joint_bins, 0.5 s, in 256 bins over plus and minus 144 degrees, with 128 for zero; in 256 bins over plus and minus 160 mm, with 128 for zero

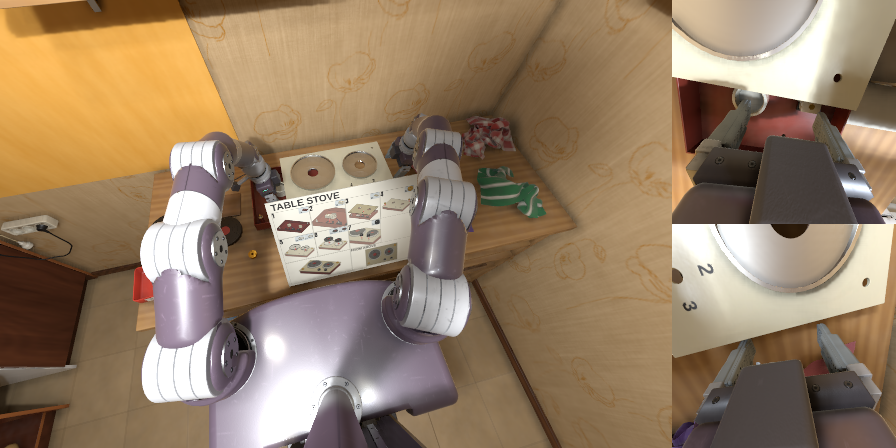R joints 25 71 18 38 17 49 -125, 599 -383 59, 18 16 -97, 98 -3 18, 90. L joints -9 63 15 62 19 40 -96, 567 64 65, 1 -21 -98, -100 0 -2, 90. Torso joints 770. Base. Camera 7 -17 827, 46 -11 -88, -23 -97 0

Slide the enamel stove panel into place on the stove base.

128 128 128 128 128 128 128 244 128 135 123 119 126 135 131 245 128 128 128 128
